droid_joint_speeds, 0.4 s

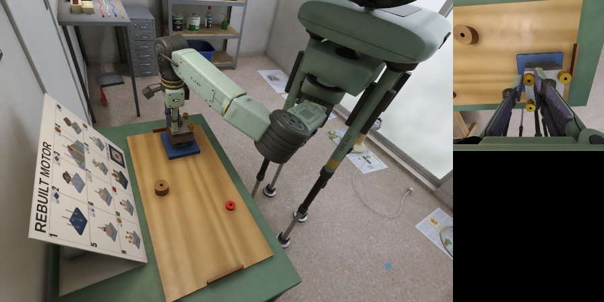R joints -15 104 77 102 74 99 -66, 602 -298 145, 0 0 -100, -42 -91 0, 19. Torso joints 571. Base. Camera 975 207 646, -58 -42 -69, -68 72 14

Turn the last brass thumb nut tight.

[-0.01, 0.02, 0.01, 0.00, -0.01, -0.01, 2.26, 0.89, -0.004, 0.000, 0.000, 0.000]
